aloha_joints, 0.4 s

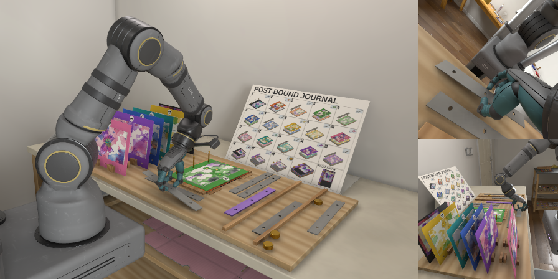R joints 41 25 43 114 -11 84 -166, 320 -25 867, 0 0 -100, -100 8 0, 7, tips 15 24 91, 16 56 91, 4 33 56. Torso joints 489. Base. Camera -279 -631 1254, 75 60 -28, 64 -77 5
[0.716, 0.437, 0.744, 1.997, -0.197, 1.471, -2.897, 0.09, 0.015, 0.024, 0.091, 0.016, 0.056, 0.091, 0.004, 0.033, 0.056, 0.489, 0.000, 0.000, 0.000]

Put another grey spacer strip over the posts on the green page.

[0.743, 0.352, 0.770, 1.974, -0.147, 1.561, -2.932, 0.00, 0.016, 0.040, 0.083, 0.018, 0.041, 0.084, 0.004, 0.033, 0.056, 0.489, 0.000, 0.000, 0.000]
